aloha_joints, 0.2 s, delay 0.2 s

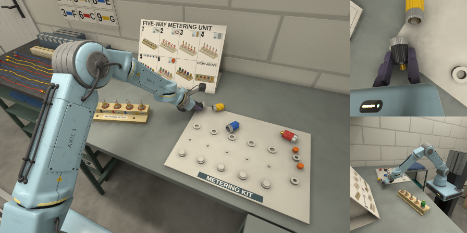R joints -9 48 -17 94 -79 24 -72, 711 -118 31, 50 -52 -70, -73 -69 0, 28. Torso joints 445. Base. Camera 118 -313 599, 63 33 -70, 42 -91 -5
[-0.163, 0.829, -0.301, 1.643, -1.374, 0.415, -1.263, 0.39, 0.445, 0.000, 0.000, 0.000]

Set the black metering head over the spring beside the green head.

[-0.101, 0.742, -0.200, 1.625, -1.258, 0.517, -1.505, 0.28, 0.445, 0.000, 0.000, 0.000]
